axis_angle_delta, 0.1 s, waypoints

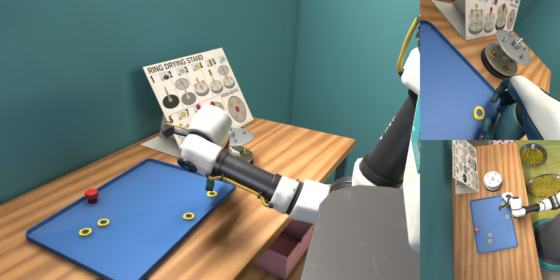R 440 -367 36, 3 1 -100, 11 -99 0, 18, tips 17 24 106, 17 70 108, 6 43 75, -10 40 66, -22 39 60. Base. Camera 137 380 502, 36 -85 -39, -92 -39 0

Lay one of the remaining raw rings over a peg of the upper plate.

position: 0.3 0.6 -1.3; rotation: -0.12 0.99 0.12 1.1; gripper: 1.7; thumb: 0.0 0.0 0.0; index: 0.0 0.1 0.0; middle: 0.1 0.0 0.0; ring: 0.0 0.0 0.0; little: 0.0 0.0 0.0
base: 0.0 0.0 0.0
